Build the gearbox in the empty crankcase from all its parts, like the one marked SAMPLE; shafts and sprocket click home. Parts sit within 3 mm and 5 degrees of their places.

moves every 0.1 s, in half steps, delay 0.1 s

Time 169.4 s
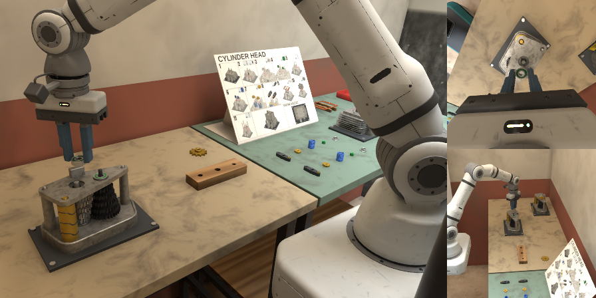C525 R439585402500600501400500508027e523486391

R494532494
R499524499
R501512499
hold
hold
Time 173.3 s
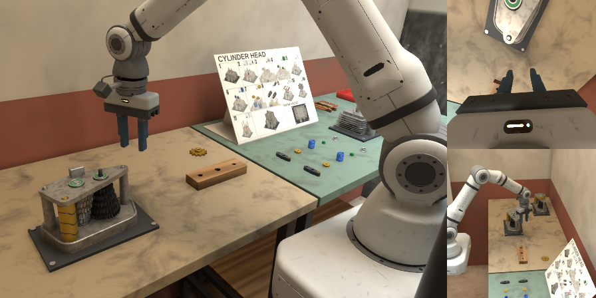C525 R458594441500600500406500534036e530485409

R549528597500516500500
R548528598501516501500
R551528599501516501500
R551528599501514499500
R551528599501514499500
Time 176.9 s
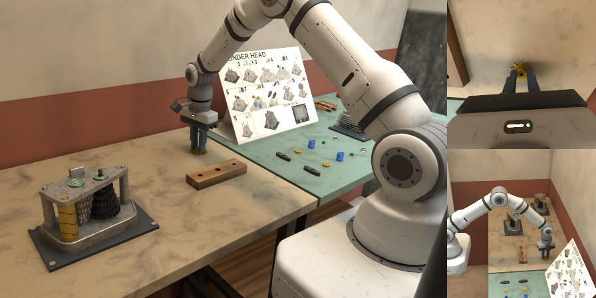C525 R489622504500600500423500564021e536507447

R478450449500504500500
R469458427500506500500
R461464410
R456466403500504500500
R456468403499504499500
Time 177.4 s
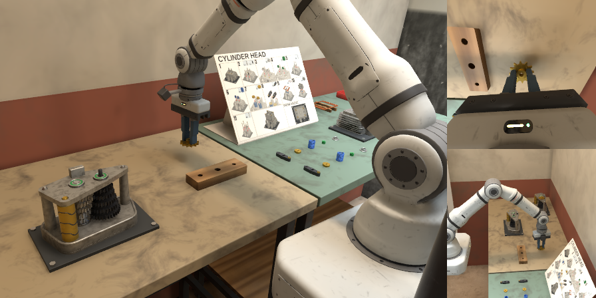C525 R482610489500600501426499567021e535496435

R458468402499506499500
R458468402
R458466402500504500500
R456466403499506501500
R456468403499506501500
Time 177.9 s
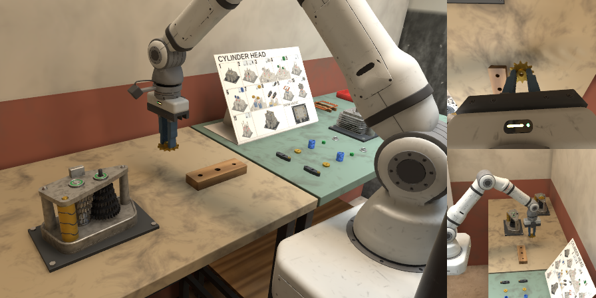C525 R471602463500600501428500570021e533488420

R458468402500504500500
R456468403500504500500
R456468403500504500500
R456466403497504500500
R456466403497506500500
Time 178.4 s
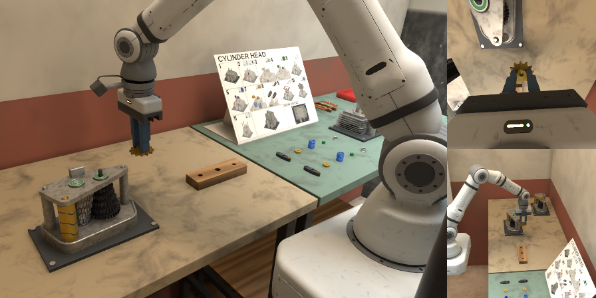C525 R459593437500600501432499573021e531484406

R456468403500506500500
R459472412500504500500
R466474424500504500500
R476486446
R486502469
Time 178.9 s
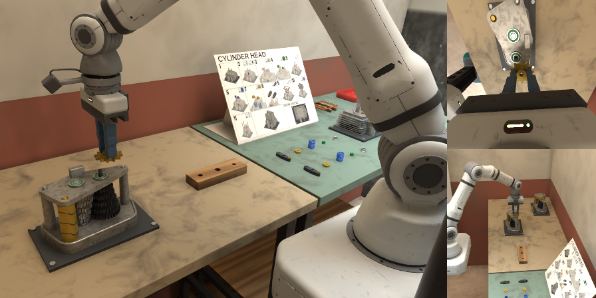C525 R449586413500600501435499576021e529483395

R495512486
R499512496
R501510499
R500504500
hold
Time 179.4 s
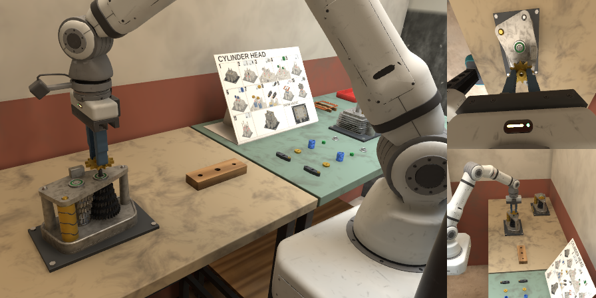C525 R447587409500600501435500576021e527484394

hold
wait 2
R500508500
R499516499
R499518499
R500514500
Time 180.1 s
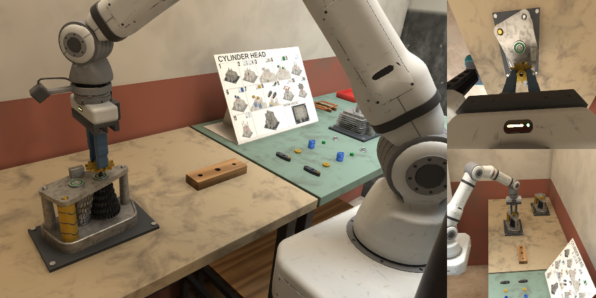C525 R447589409500600501435500576021e526484394

R501514499
R500518500
R500518500
R500516500
R500520500
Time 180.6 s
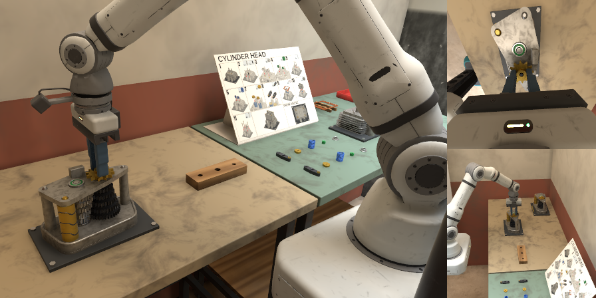C525 R447593409500600501435500576021e525486394

R500524500
R500526500
hold
hold
R500512500
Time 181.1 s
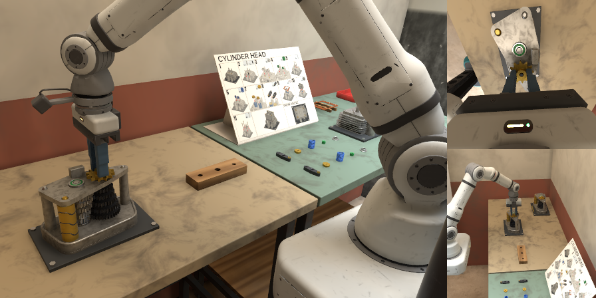C525 R447594409500600500435499576021e524486394

R500500500
R500494500
R500488500
hold
R500486500
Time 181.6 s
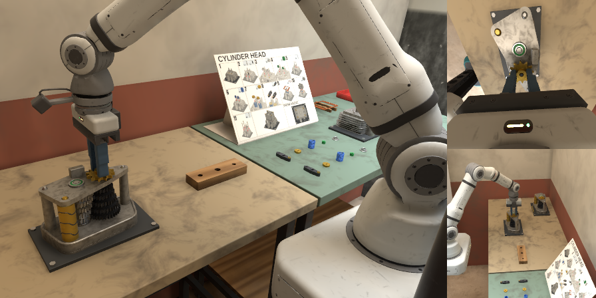C525 R447594409500600500435500576021e525486394

hold
R500492500
R501496499
R501500499
R501504499
R500508500
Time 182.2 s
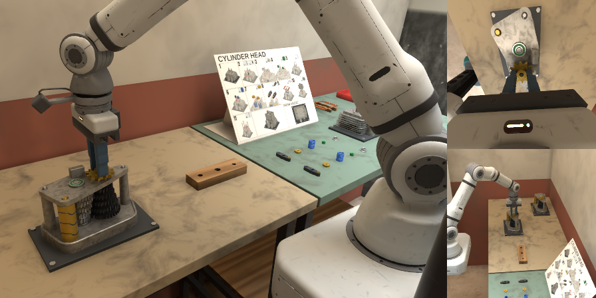C525 R447593409500600501435500576021e525485394

R500516500
R500522500
R500518500
R500514500
R500512500
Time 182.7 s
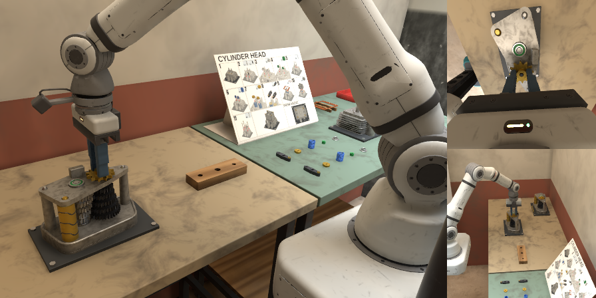C525 R447594409500600501435499576021e524486394

hold
hold
R500512500500502500511
hold
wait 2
R506512494499500499500
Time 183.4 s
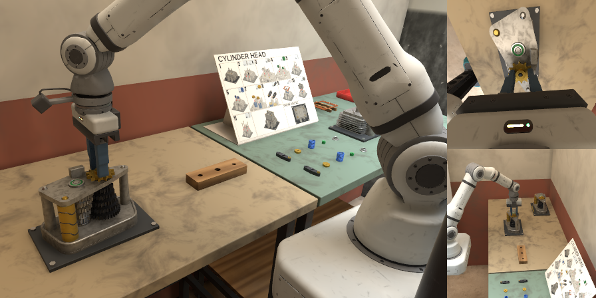C525 R446594409499600501436499577031e525486394

hold
R506504494
R506488494
R503464497
R500444500
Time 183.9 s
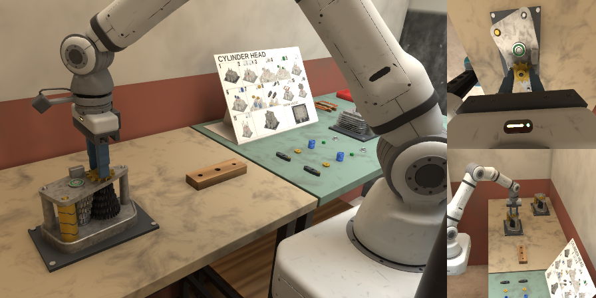C525 R447593409500600500436500577032e525485394

R500432500
R500420500
R500422500
R500442500
R500466500
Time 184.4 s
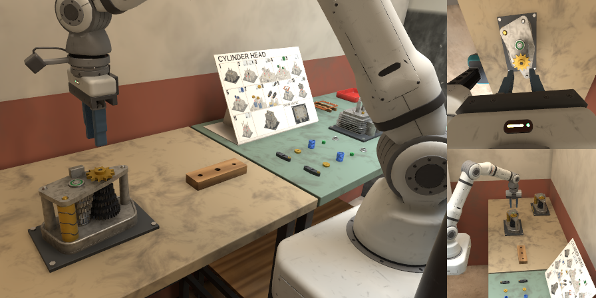C525 R447575409499600500436500577032e532480393

R500486500
hold
hold
hold
hold
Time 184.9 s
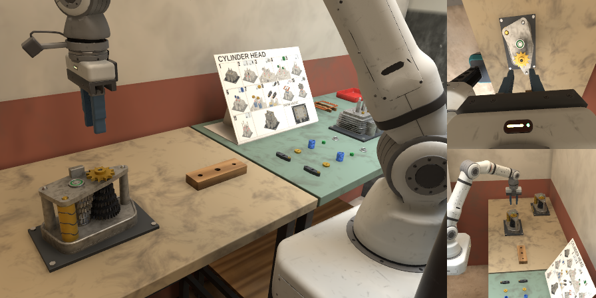C525 R447570409500600500436500577032e533479392

hold
hold
hold
hold
hold
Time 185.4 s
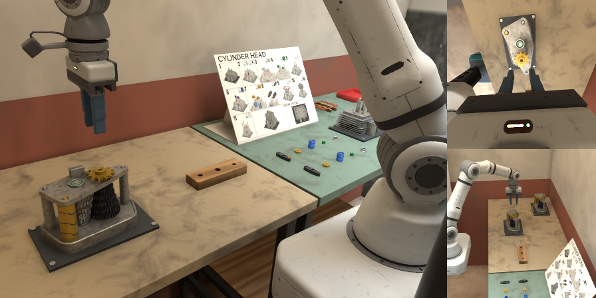C525 R447570409500600500436500577032e533479392

done
